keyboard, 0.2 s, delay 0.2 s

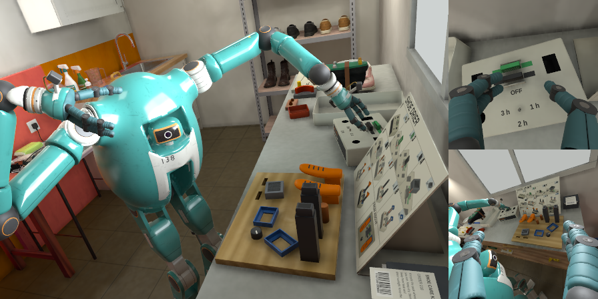R -312 199 731, 91 37 16, 3 34 -94, 126, tips 0 -75 146, 12 74 147, -12 74 147. L 400 519 1091, 58 81 -9, -37 16 -91, 69, tips 0 44 145, 12 -42 146, -12 -42 147. Base. Camera 644, -9 44 89, 98 20 0

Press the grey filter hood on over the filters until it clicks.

L> a34 r1 s20 i2 e7 j2 z3
